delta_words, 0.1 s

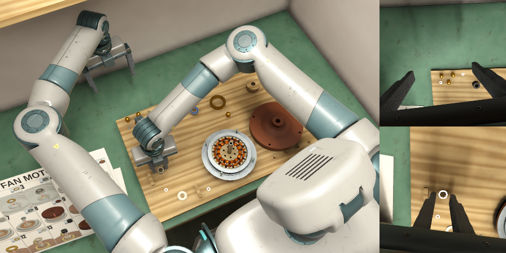R -129 1069 395, 0 100 0, 94 0 35, 30. L -284 950 668, 0 100 0, 87 0 50, 128. Base. Camera 1128, -2 89 45, 100 3 0

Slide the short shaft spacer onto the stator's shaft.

R down 8 L right 0 B500500500
